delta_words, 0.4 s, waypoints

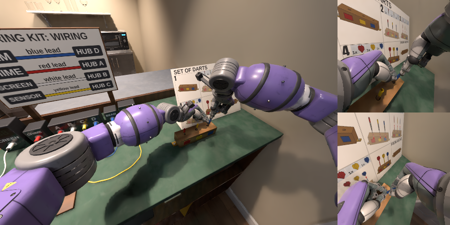R 200 319 388, -16 99 -1, 80 14 58, 0, tips 14 34 125, 17 50 125, 6 44 64, -10 43 57. L 179 352 392, 80 58 -14, -18 0 -98, 0, tips 12 -44 124, 17 -51 125, 6 -44 67, -10 -41 60. Base. Head -24 38. Camera 429, 0 62 79, 100 0 0

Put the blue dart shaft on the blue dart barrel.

R right 1 near 1 tipnear 2 cw 11 open 1t502513496i501494497m500500499r500500499 L right 3 down 1 tipleft 1t504494498i500503499m500500501r500500500 B500500500 E501500
